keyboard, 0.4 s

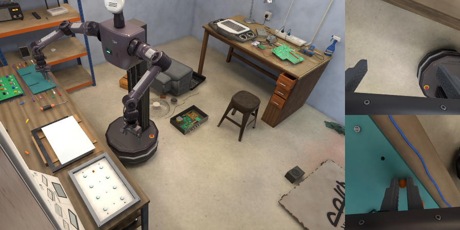R -991 1279 1718, 0 100 0, 99 0 16, 12. L -166 1172 997, 0 100 0, -80 0 59, 110. Base. Camera 2069, 5 69 72, 100 -7 0

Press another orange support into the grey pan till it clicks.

R> r8 x12
